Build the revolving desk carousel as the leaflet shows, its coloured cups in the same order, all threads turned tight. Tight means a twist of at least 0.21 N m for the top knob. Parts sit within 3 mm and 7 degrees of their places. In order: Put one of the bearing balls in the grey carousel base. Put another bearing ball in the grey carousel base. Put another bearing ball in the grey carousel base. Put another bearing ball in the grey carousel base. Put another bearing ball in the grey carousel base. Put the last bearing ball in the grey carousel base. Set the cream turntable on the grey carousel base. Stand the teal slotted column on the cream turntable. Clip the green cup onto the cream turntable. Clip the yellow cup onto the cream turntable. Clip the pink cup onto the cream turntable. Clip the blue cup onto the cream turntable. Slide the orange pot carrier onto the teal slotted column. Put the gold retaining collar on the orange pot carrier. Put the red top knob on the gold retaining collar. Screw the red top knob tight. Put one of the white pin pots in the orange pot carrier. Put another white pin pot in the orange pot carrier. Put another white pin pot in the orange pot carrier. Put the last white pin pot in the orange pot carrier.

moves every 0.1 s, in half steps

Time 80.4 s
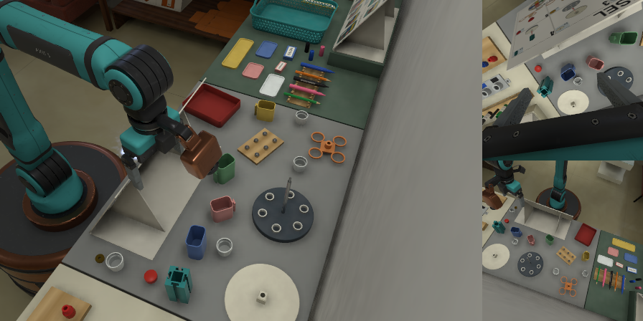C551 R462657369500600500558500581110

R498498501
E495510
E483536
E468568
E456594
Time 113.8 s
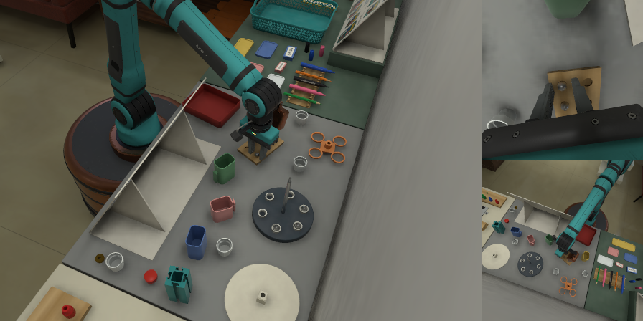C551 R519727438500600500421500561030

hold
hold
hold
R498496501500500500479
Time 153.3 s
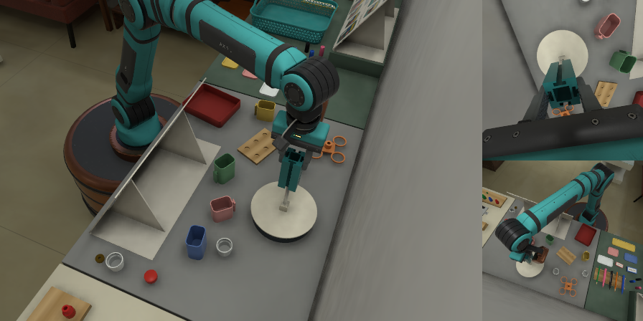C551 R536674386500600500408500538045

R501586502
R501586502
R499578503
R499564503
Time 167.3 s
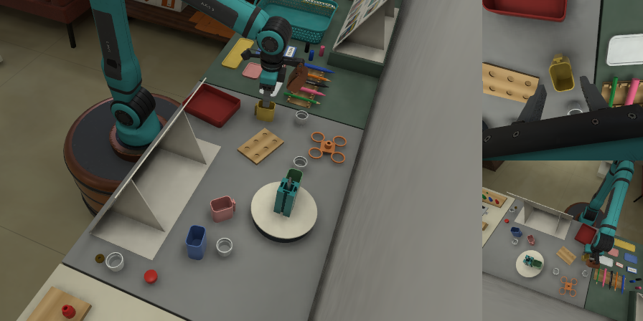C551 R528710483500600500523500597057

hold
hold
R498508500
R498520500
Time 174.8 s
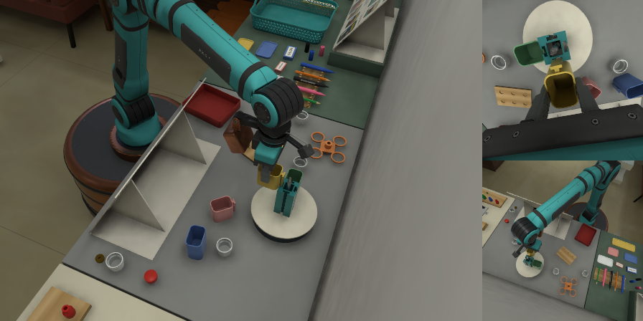C551 R523689391500600500460500408040

hold
R501510502
R501526502
R501548502
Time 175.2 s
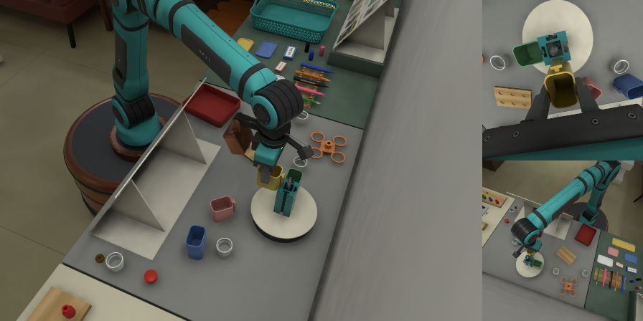C551 R523691391500600500460500408040

R501560502
R499568503
R499570503
R499564503
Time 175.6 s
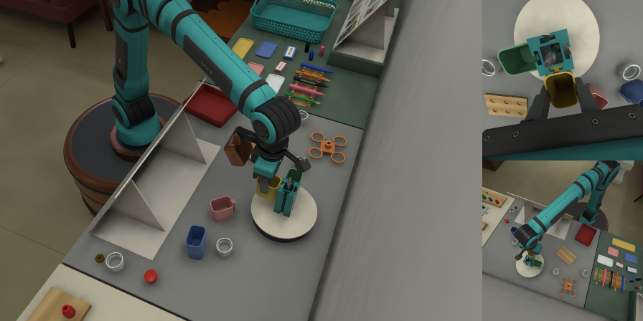C551 R523703391500600500460500408040

R499554503
R498538501
R498526501
R499512503
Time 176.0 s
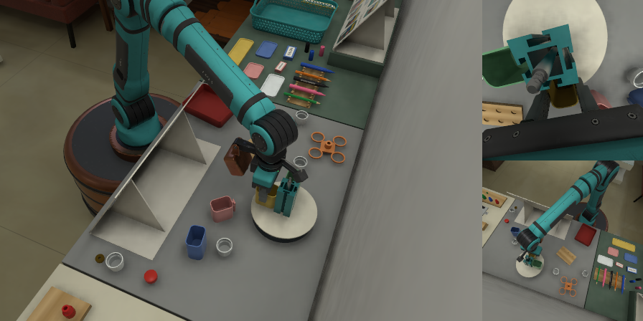C551 R523711391500600500460500408040

hold
hold
hold
hold
R498498501500500500512
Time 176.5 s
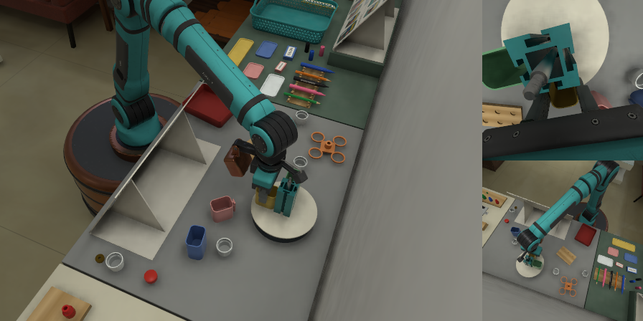C551 R523712391500600500460500408040

hold
hold
hold
R501484502
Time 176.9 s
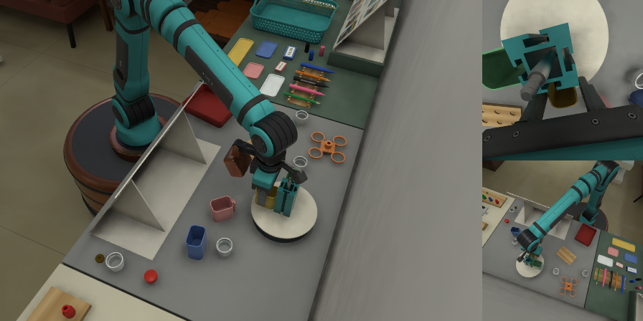C551 R523712391500600500460500408052

R501460502
R494438501499496503500
R480430500501486506500
R455440496503470512505
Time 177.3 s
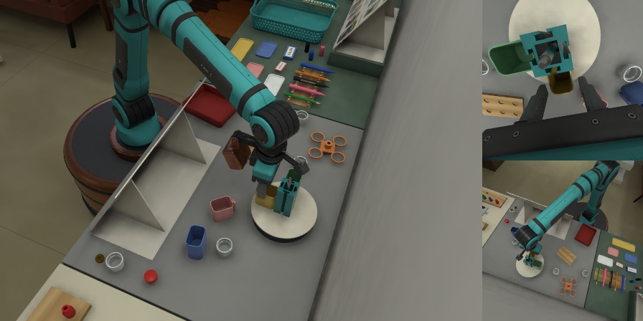C551 R521703391498600500465499406055

R422456488506450519500
R394476482505432526500
R376492477502420532500
R379510475499418533500
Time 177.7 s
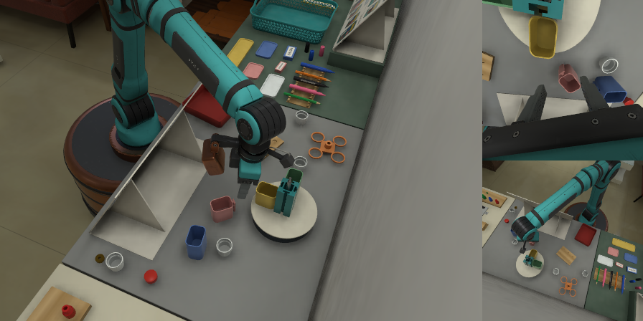C551 R503699387483599499505499400057

R389524476497426530500
R419534483496444522500
R451540491497468514500
R478536497498486508500
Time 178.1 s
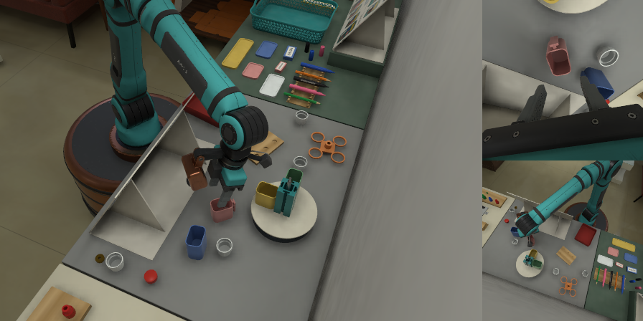C551 R491704384474596491535500406057

hold
hold
hold
R499510502
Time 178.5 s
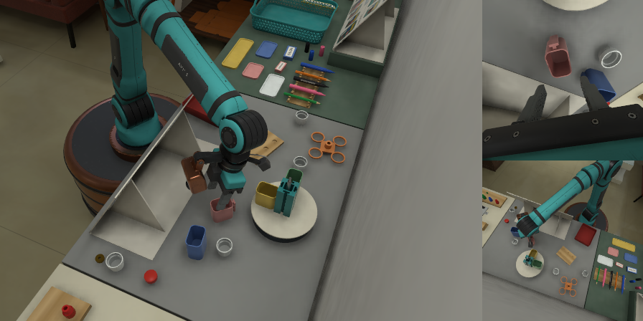C551 R490707384472596490536500407057

R499522502
R499538502
R499542502
R499542502
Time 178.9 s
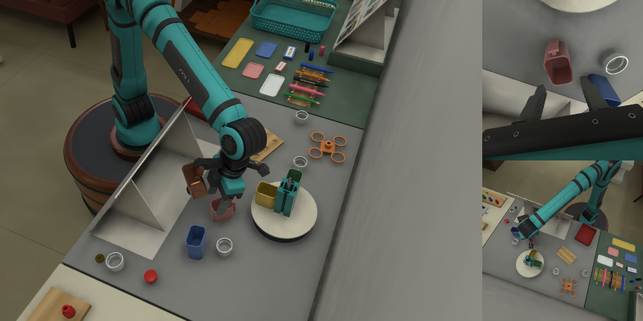C551 R490713384472596490536501407057

R499538502
R499528502
R501518503
hold
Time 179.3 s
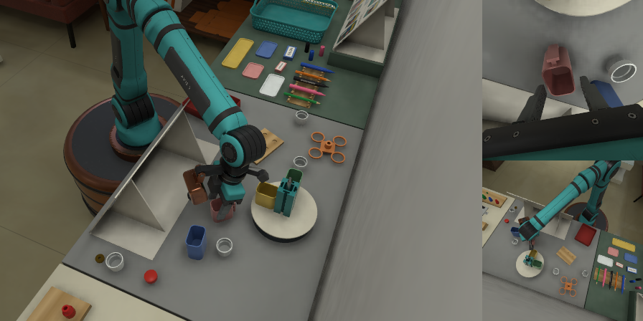C551 R490719384472596490536500407057

hold
R499498504
R499498504498500499489
hold
R499496502
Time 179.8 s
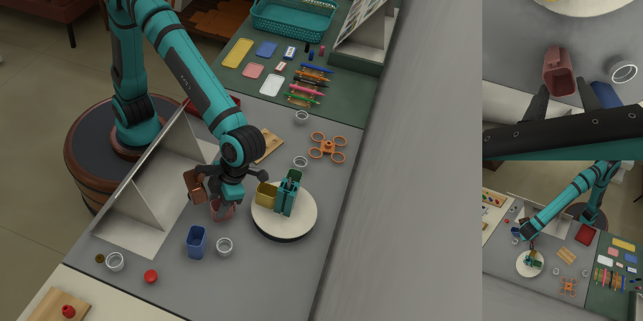C551 R490719384473596489536500407046

hold
R499496502500500500460
R499498502500500500460
R499498502500500500490
R499498502500500500490
R499498502500500500490
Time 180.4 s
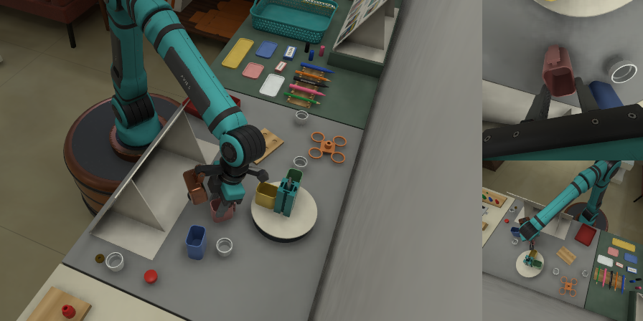C551 R490719384473596489536500407040

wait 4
R502472501500496500500
R507446498500490500500
R521416489499468502500
R540408477500446506500
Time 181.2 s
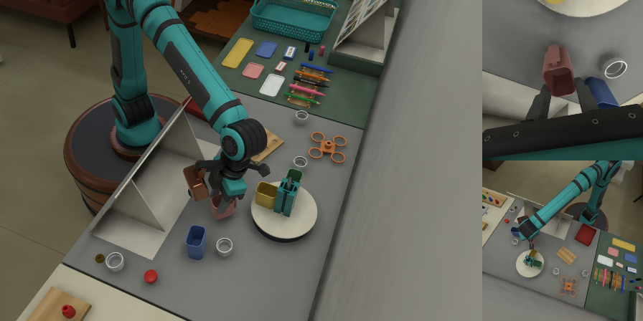C551 R491712383473596488542500409040

R556410469498426508500
R567416465498418508500
R569424464495412506500
R572428464494412506500
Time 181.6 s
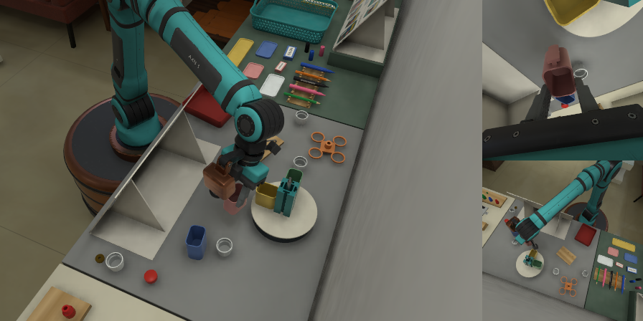C551 R502697377477594475579503439040

R575434466494410505500
R579438468493410504500
R582442473493410503500
R586446480494410500500
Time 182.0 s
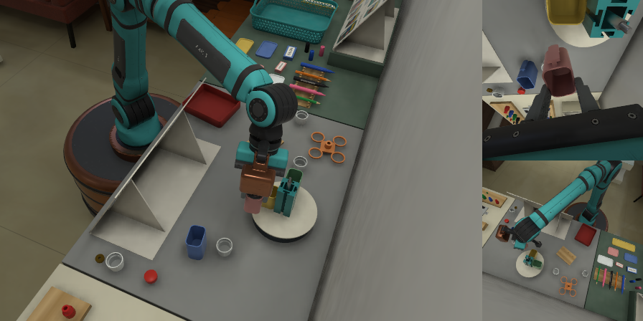C551 R515687371491593463599505489040

R591450487496410496500
R596458494496410496500
R603464504499410496500
R607472513501408496500
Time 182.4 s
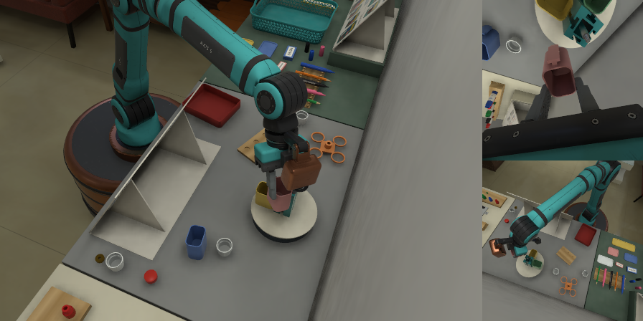C551 R532679369512592462591505542040

R602480527506408496500
R591488536510410499500
R570500544515422505500
R547512547514438509500
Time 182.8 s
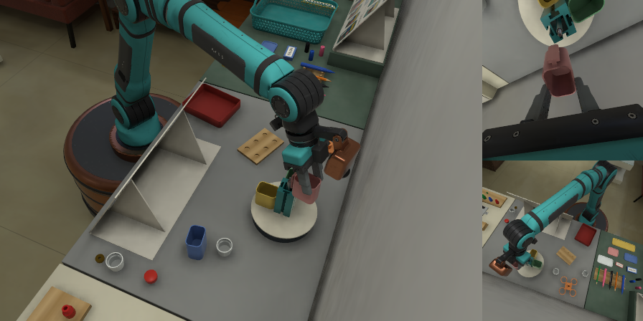C551 R548677374528593478556503583040

R525528536511460509500
R509536525507478505500
R501528511
hold
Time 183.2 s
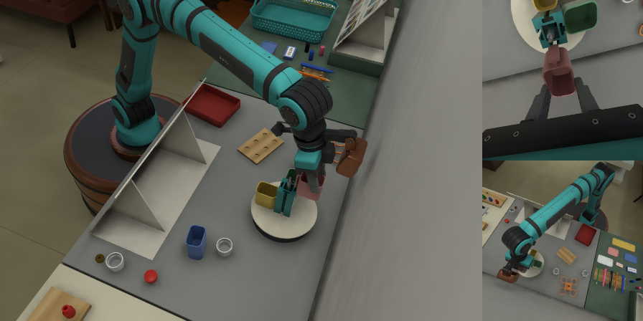C551 R551683379527596488540500592040

hold
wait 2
R501500502
R503504503
R503508503
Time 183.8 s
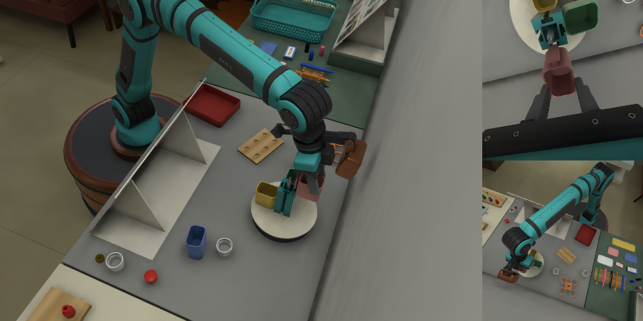C551 R551683379527595488540500592040

R502510504
R499510503
R499510503
hold
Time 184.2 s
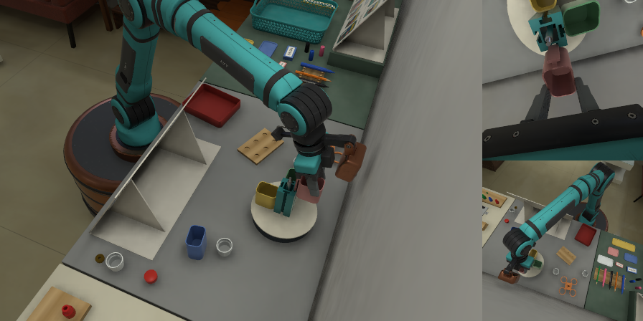C551 R552686379527595488540500592040

hold
hold
hold
R499512503
R499528503
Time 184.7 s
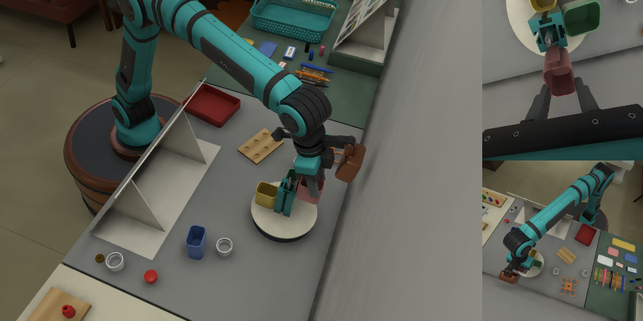C551 R552686379527595488540500592040

R499548503
R498560501
R498568501
R498570501
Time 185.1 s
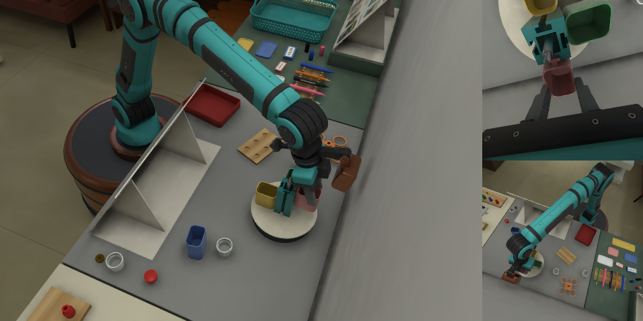C551 R552697379527596488540500592040

R499564503
R499554503
R499538503
R499526503
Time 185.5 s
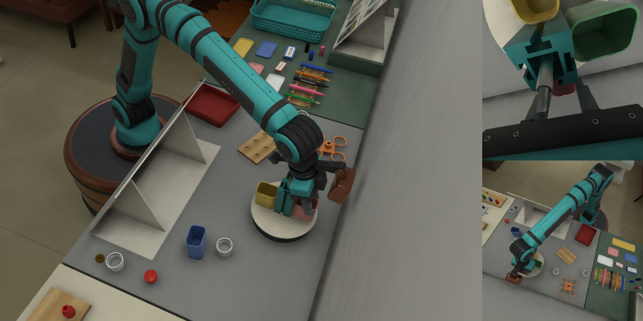C551 R552707379527596488540500592040

R499512503
hold
hold
hold
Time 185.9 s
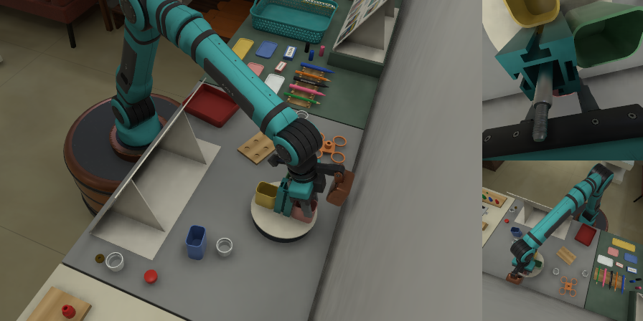C551 R552709379527596488540500592040

R499498503500500500512
hold
hold
hold
R498482501
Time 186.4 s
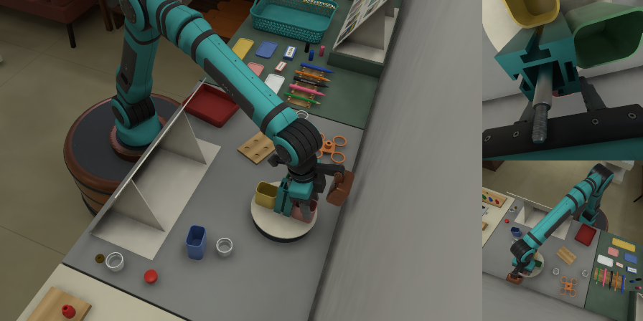C551 R552709379527596489540500592052

R498454501
R482428495500510500500
R457412486503528501500
R420418473507552506505
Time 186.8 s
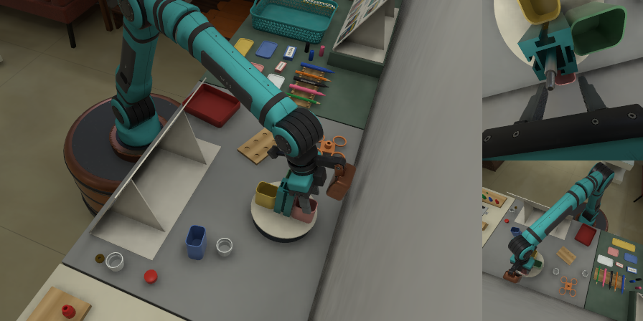C551 R549700378526596487545499589052

R385430460509574509500
R357456452512586511500
R342478452514590512500
R335498456516586512500
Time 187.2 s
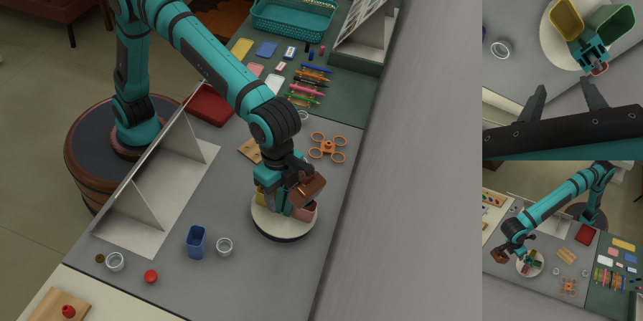C551 R527691370515598484581497559057

R334510460518584513500
R335518464519580510500
R338526464519580507500
R348534467517574504500
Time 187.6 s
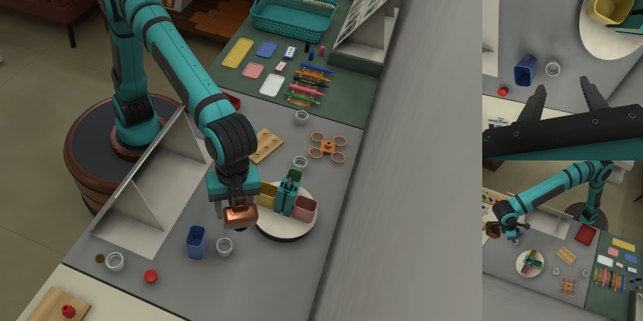C551 R498693363503600492599498512057

R366542472516564504500
R402548482514548504500
R443552489508528503500
R475546496
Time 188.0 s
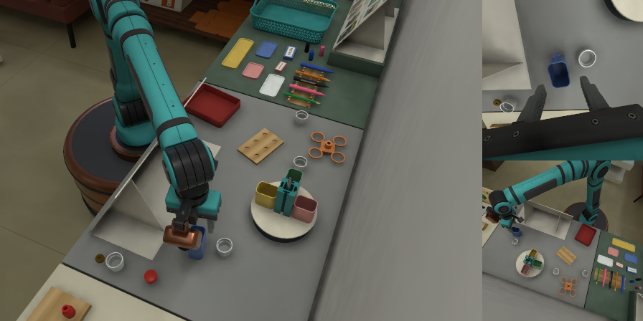C551 R479701359500600500598500480057

hold
R497508503500500500500
hold
hold
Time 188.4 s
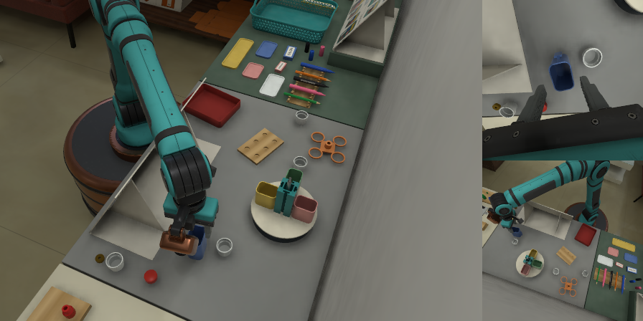C551 R478705358500600500598500479057

hold
R498508502
R498520502
R498536502
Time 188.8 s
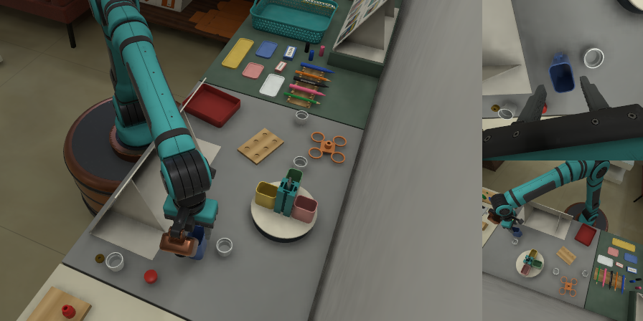C551 R478708358500600500598500479057

R500542502
R501542504
R501536504
R501526504
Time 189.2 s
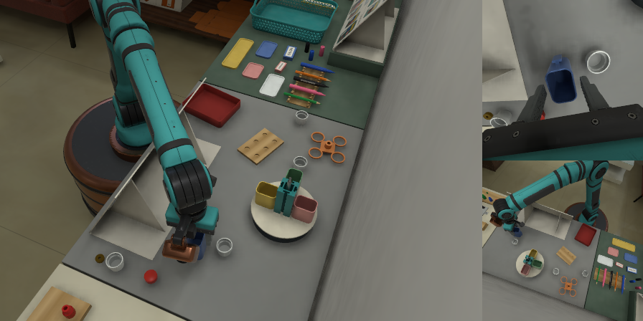C551 R478715359500600500598500479057

R498518502
hold
hold
R500498502
R500498502500500500489
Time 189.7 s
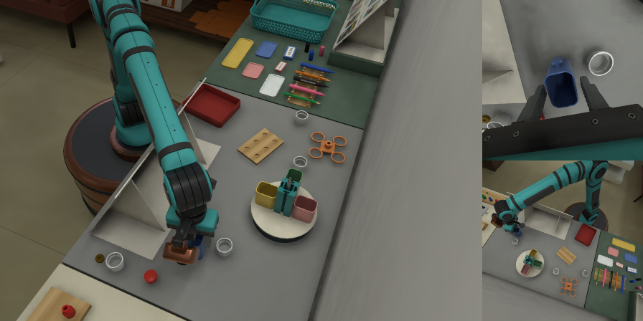C551 R478717358500600500598500479057

hold
hold
hold
R498496502500500500460
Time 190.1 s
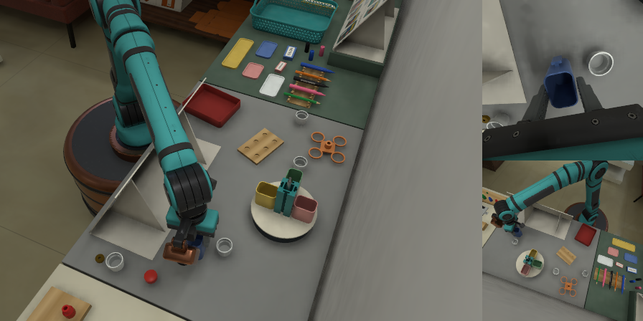C551 R478717358500600500598500479046

R498496502500500500460
R498496502498500500490
R501496504498500500490
R501496504500500500490
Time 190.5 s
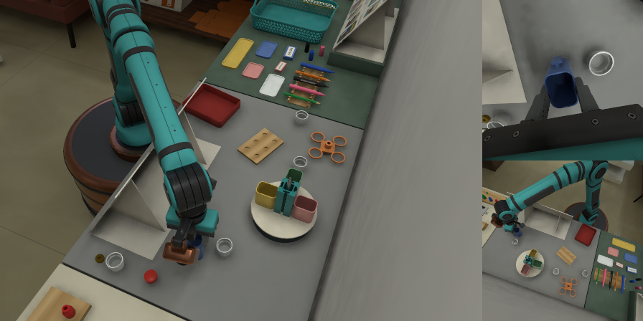C551 R478717358500600500598500479040

hold
hold
hold
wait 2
R503468503
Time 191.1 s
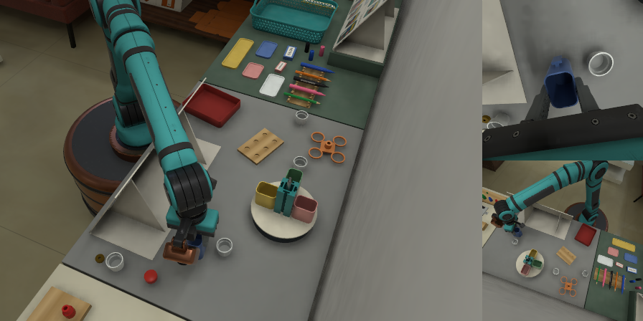C551 R478717359500600500598500479040

R511438506498502500500
R540406514498504500500
R569394524500508500500
R601390530500510500500
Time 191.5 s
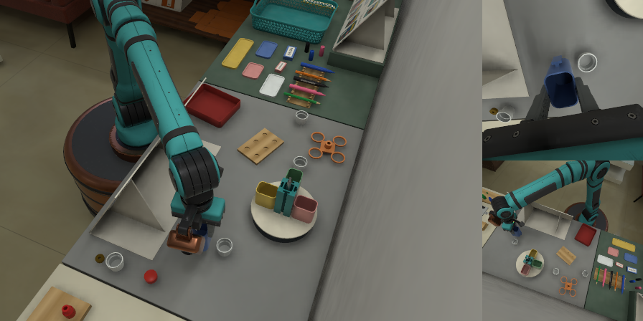C551 R484704360500600500597500476040

R618394535500512500500
R628402539500512500500
R632410541502514499500
R636418540501514498500
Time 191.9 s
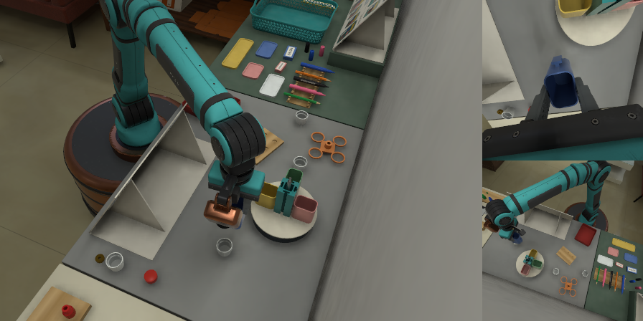C551 R505687366499600499595500469040

R633428541501514497500
R616448535499512498500
R592474529500510500500
R557504518
